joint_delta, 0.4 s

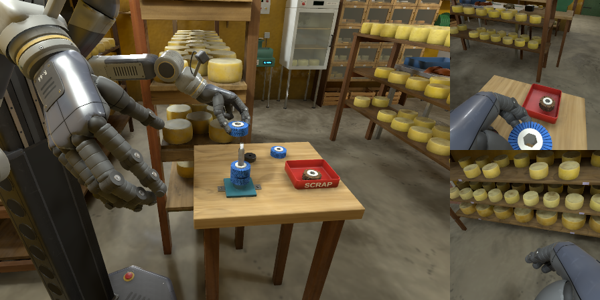R joints 1 2 -12 139 -16 -100 84, 408 -174 333, 50 47 -73, 46 -85 -23, 96, tips 15 -12 123, 21 106 124, 4 106 125, -13 107 122, -28 104 102. L joints 30 -32 -19 125 -18 -43 63, 391 237 198, 54 -31 -78, -48 -88 1, 49, tips 15 -16 124, 24 -80 125, 6 -80 125, -10 -42 56, -22 -42 51. Torso joints 794. Base. Camera 573 -403 485, -28 83 -48, 95 33 2

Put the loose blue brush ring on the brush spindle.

R500500500501500500500500 L528529429461429491562485t505455483i498525495m500525492r500500500l501501501 B500500500
